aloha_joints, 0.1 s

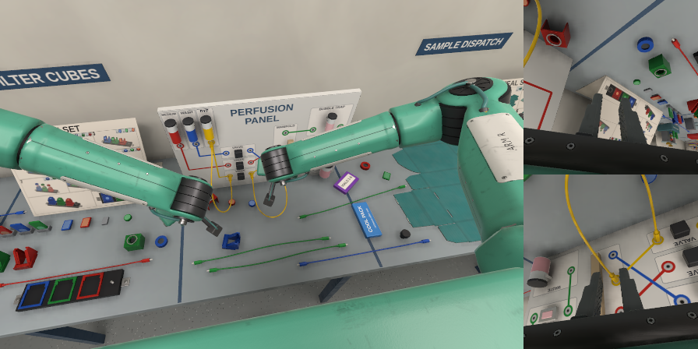R joints 84 31 -115 108 -141 74 -70, 611 -145 163, 56 -15 -81, 26 97 0, 22. L joints 97 22 -128 122 -126 88 -35, 505 159 199, 47 38 -80, -60 80 3, 22. Torso joints 777. Base. Camera 131 -13 762, 62 -10 -78, -17 -99 0
[1.696, 0.385, -2.226, 2.124, -2.207, 1.529, -0.605, 0.20, 1.472, 0.539, -2.007, 1.884, -2.468, 1.288, -1.228, 0.20, 0.777, 0.000, 0.000, 0.000]

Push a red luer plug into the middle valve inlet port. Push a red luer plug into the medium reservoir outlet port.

[1.686, 0.448, -2.255, 2.148, -2.213, 1.566, -0.537, 0.20, 1.432, 0.457, -1.971, 1.890, -2.441, 1.455, -1.058, 0.20, 0.777, 0.000, 0.000, 0.000]
